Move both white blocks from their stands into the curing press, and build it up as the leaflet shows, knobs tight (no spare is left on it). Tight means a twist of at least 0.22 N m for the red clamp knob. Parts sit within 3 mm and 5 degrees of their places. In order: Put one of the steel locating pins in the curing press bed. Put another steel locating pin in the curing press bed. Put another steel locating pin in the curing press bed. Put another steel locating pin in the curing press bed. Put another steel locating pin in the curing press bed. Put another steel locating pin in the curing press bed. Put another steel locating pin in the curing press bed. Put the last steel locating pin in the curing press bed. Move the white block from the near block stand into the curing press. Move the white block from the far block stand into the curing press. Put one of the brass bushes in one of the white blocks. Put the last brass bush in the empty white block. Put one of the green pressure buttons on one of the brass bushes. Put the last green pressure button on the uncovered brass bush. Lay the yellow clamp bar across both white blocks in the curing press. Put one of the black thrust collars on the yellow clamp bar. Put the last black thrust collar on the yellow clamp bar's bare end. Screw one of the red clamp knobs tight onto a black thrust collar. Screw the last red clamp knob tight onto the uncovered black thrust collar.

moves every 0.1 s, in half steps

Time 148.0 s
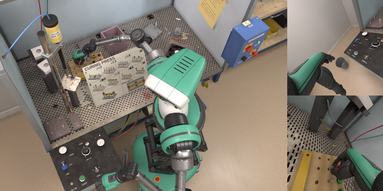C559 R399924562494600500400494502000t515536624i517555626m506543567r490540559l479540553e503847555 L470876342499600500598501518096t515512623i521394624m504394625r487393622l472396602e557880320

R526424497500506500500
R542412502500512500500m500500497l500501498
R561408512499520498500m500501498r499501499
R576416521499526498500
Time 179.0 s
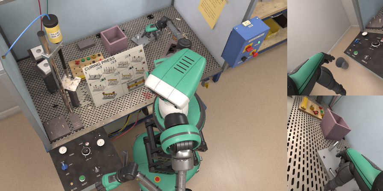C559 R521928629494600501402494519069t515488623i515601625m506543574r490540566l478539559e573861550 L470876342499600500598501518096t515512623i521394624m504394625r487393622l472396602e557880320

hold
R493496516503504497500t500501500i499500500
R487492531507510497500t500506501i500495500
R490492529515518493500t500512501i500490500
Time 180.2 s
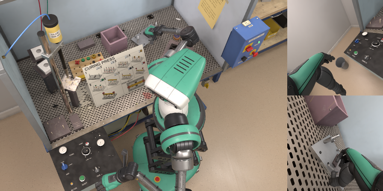C559 R525930631517594529416499554016t517524607i517567608m506543574r490540566l478539559e578835551 L470876342499600500598501518096t515512623i521394624m504394625r487393622l472396602e557879320

R499508493501502502500t501504500i500500499e482476509
Rt499497499i500498499m500500499r500500499e493492503
Rt499496500i500498500m499500500r500501500
Rt500501500
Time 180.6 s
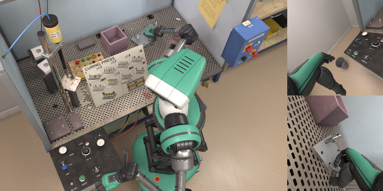C559 R525931631516594530416498554015t516524606i517565607m506543574r490540566l478539559e576832552 L470876342499600500598501518096t515512623i521394624m504394625r487393622l472396602e557880320

Rr500500501
Rt501504500
Rt500501499i500497499m501500500r500500499
Rt500501500i500499500r500500499
R501500502t500501500i500499500
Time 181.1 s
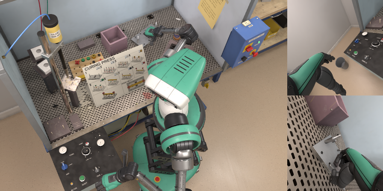C559 R525931631517594530416498554011t517528606i518564607m506543574r490540566l478539559e576832552 L470876342499600500598501518096t515512623i521394624m504394625r487393622l472396602e557880320

Rt501504499i501497499m500500498r500500499l501500499
Rt500501500i500501500m500501500r500500501l501500500
Rr500500501
Ri499502501l500500501
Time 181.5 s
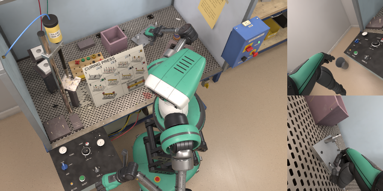C559 R525931631517594530416498554010t517530606i518565607m507544574r490540566l479539559e575832552 L470876342499600500598501518096t515512623i521394624m504394625r487393622l472396602e557880320

hold
R499504498503500497500
R497512500511500491500
R496516501514500491500
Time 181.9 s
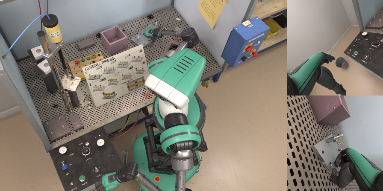C559 R524932631519593532416498554010t517529606i517565608m507544574r490540566l479539560e579837550 L470876342499600500598501518096t515512623i521394624m504394625r487393622l472396602e557880320

R497518503509500495500e517544486
R500516500503500497500e497514503
R498510501e492502506
R499504498e495498504
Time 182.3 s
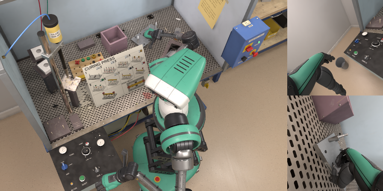C559 R524935632521591536416498554010t517529606i517565608m507544574r490540566l479539560e580843549 L470876342499600500598501518096t515512623i521394624m504394625r487393622l472396602e557879320

Re498498501
R502500499
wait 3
R500500500
R500502500
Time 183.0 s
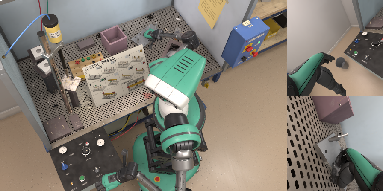C559 R524935632521591536416498554010t517529606i517565608m507544574r490540566l479539560e580843549 L470876342499600500598501518096t515512623i521394624m504394625r487393622l472396602e557880320

R500504500
R500504500
R500506500
Rt500502500i500498500
R500504500t500504500i500496500
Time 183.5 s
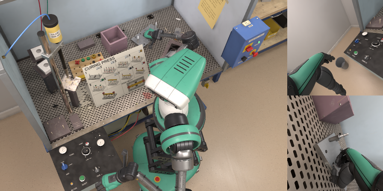C559 R524935632521591536416498554010t517529606i518565607m507544574r490540566l479539560e580843549 L470876342499600500598501518096t515512623i521394624m504394625r487393622l472396602e557880320

Rt501500500
R500504500i500495501
Ri500496501
Ri500495501
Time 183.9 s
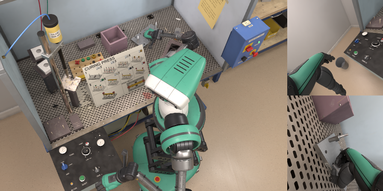C559 R524935632521591536416498554009t518529607i518561608m507544574r490540566l479539560e580843549 L470876342499600500598501518096t515512623i521394624m504394625r487393622l472396602e557880320

Rt500501500i501495500
R502504499i501494500
Ri501494500
Rt500501499i500499499
Rt500504498i500497498m500499499r500500499l500500499
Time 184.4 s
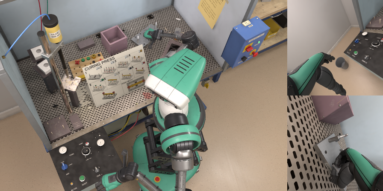C559 R524935632521591536416498554007t518529607i518558609m507544574r490540566l479539560e580843549 L470876342499600500598501518096t515512623i521394624m504394625r487393622l472396602e557880320

R503504500t500505497i501496497m500500497r500500497l501500497
hold
Rt500504499i500497499m500500497r500500497l501500497
Ri500498500m500500497r500500497l500500497
